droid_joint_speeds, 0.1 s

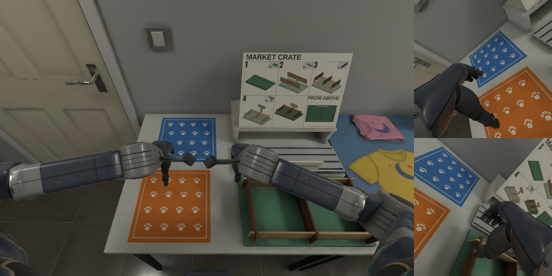R joints 43 52 -94 114 19 -88 67, 448 -93 174, 0 -1 -100, 100 -1 0, 62, tips 15 8 125, 21 85 126, 4 85 125, -13 86 121, -28 88 109. L joints 47 73 -105 117 31 -75 79, 451 128 183, 1 -1 -100, -100 1 -1, 96, tips 15 12 123, 21 -106 124, 4 -106 125, -13 -107 122, -28 -104 102. Torso joints 671. Base. Head 0 50. Camera 111 3 728, 64 0 -77, 0 -100 0

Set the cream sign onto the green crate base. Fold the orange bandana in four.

[0.01, 0.00, -0.01, 0.01, 0.00, 0.00, 0.00, 0.35, 0.000, 0.000, 0.000, 0.000, 0.000, 0.000, 0.000, 0.000, 0.000, 0.000, 0.000, 0.000, 0.000, 0.000, 0.000, -0.01, 0.00, 0.00, 0.00, 0.00, -0.01, 0.01, 0.00, 0.000, 0.000, 0.000, 0.000, 0.000, 0.000, 0.000, 0.000, 0.000, 0.000, 0.000, 0.000, 0.000, 0.000, 0.000, 0.000, 0.035, 0.217, -0.01, 0.00, 0.00]
